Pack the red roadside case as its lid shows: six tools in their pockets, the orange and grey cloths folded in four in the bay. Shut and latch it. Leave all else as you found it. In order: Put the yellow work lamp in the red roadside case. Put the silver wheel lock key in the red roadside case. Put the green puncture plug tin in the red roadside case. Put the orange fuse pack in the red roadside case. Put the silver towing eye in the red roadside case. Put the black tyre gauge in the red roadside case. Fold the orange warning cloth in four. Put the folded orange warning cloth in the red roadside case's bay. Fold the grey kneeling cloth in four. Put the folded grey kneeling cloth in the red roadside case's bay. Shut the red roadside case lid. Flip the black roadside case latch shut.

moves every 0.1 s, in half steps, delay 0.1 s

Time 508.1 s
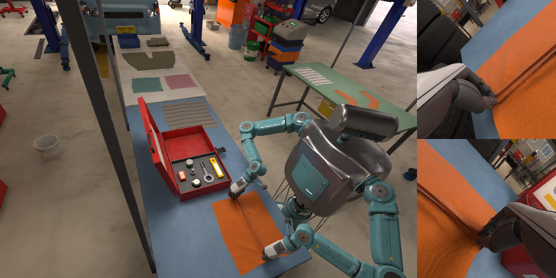C543 R558751405500600500407500462000t515538624i521550625m505549625e577699488 L588751331500600500593500537000t519461624i522448626m507455622e670695296

R504436502498500504500e487468503 L504436502498500504500
R505416503497500505500e486462502 L506416501496500507500
R507406504496500507500e487460500 L508404502496500507500
R507400504496500509500e487456498 L508402502496500507500
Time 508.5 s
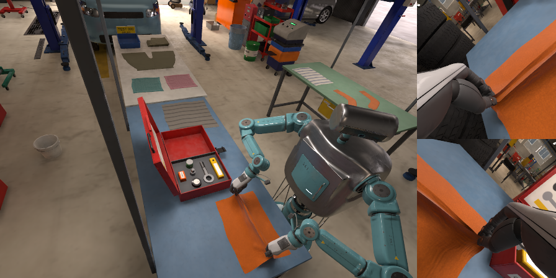C543 R559738405498600499407497462000t515538624i521550625m505549625e575693489 L589738331497600499593503538000t519461624i522448626m507455622e671690295

R512400504498500508500 L511400501496500507500
R521406502498502508500 L516406499496502507500
R540416500498508508500 L521416493496506507500
R561432499497514505500e490458457 L523434485497514505500
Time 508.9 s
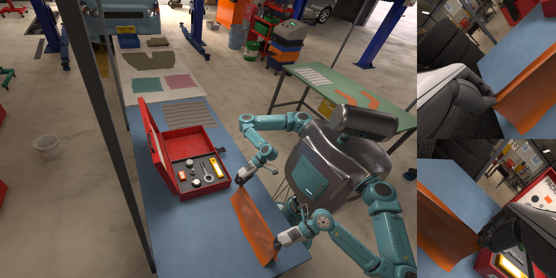C543 R561718406491600496408491463000t515538624i521550625m505549625e572685487 L591718331491600497592509537000t519461624i522448626m507455622e672682293

R578452500498524504500e491440437 L517454479498524504500
R589470499501530503500e493418419 L509470478499530502500i497527486
R593482497502530501500e505390409 L509482478499532502500
R595488493500530500500e521372403 L513490478502530501500
